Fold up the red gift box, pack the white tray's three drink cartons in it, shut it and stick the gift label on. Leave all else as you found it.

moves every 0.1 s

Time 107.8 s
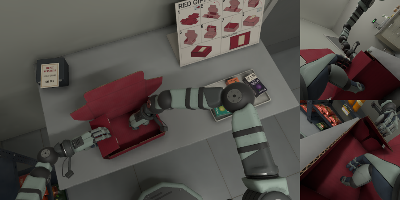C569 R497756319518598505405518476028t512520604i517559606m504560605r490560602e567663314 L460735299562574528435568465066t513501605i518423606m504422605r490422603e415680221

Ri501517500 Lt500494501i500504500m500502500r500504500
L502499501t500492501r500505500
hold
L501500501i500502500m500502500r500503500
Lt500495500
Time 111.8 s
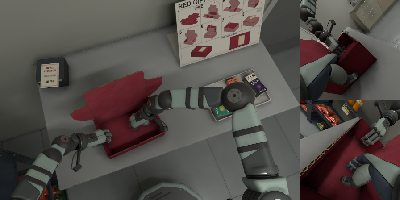C569 R497756319518598505405519476028t512520604i518560606m504560605r490560602e567663314 L458751299514599507411515457010t513470602i518448604m504447604r490442602e422661235

hold
Ri501508501 Lt502482493i499514495m500507497r500503500
L501503500500500499500t502481492i500515494m500507497
L500504500t502480492m500508497r500503500
Ri501507501 L500505500500500499500i500515494r500503499
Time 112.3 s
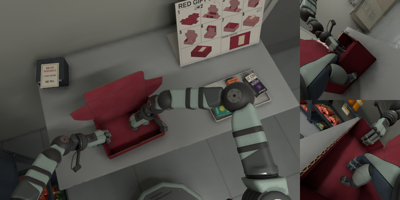C569 R497756319518598505405519476028t512520604i518560606m504560605r490560602e567663314 L458751299515599507411516457007t513469602i518450604m503448604r490445602e422661235

L501506500500500499500t502483493i499514495
L501507500t502485494i498512495r500502500
L502510499500500499500i498511496m501506498
L502512499t501487495
L501514500m501505498r500502500
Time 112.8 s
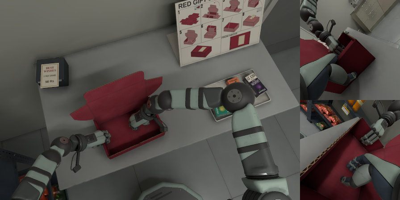C569 R497756319518598505405519476028t512520604i517560605m504560605r490560602e567663314 L457753299516598508412518457005t513468602i517451604m504450603r490448601e422663235

Ri502507501 L501514500
L502515499t502484494i500509497m500503500
L501517499r500502500
Ri502506501 Lt502485494m500502499
hold
